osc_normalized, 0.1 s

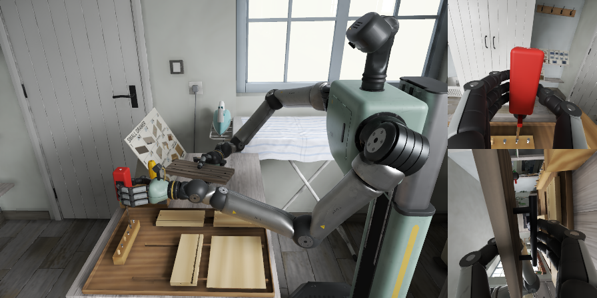R 599 -128 130, 33 94 0, 0 0 -100, 47, tips 0 -34 145, 23 31 147, 0 31 146, -23 31 146. L 815 93 202, 100 -5 1, -5 -100 1, 35, tips 0 28 145, 23 -25 146, 0 -25 146, -23 -25 146. Base. Camera 449 914 725, 5 -91 -42, -100 -5 -2

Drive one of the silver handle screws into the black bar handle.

[0.000, 0.000, 0.000, 0.000, 0.000, 0.000, 0.48, 0.000, 0.000, 0.000, 0.000, 0.000, 0.000, 0.000, 0.000, 0.000, 0.000, 0.000, 0.000, 0.000, 0.000, 0.000, 0.000, 0.000, 0.000, 0.68, 0.000, 0.000, 0.000, 0.000, 0.000, 0.000, 0.000, 0.000, 0.000, 0.000, 0.000, 0.000, 0.000, 0.000, 0.000]
